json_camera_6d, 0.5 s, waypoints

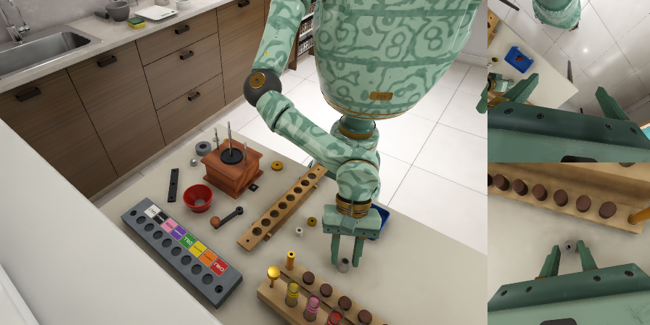R 225 215 663, -1 95 32, -98 -7 17, 34. L 533 -108 580, 5 72 69, 99 6 -12, 110. Base. Camera 654, -4 -72 -70
{"right": {"position": [0.225, 0.215, 0.663], "rotation": [-0.188, 0.314, -0.931, -0.982, -0.070, 0.175], "gripper": 0.034}, "left": {"position": [0.533, -0.108, 0.580], "rotation": [0.128, -0.694, 0.708, 0.991, 0.057, -0.123], "gripper": 0.110}, "base": [0.000, 0.000, 0.000]}

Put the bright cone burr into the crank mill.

{"right": {"position": [0.225, 0.215, 0.663], "rotation": [-0.188, 0.314, -0.931, -0.982, -0.070, 0.175], "gripper": 0.000}, "left": {"position": [0.532, -0.108, 0.580], "rotation": [0.128, -0.694, 0.709, 0.991, 0.057, -0.123], "gripper": 0.110}, "base": [0.000, 0.000, 0.000]}
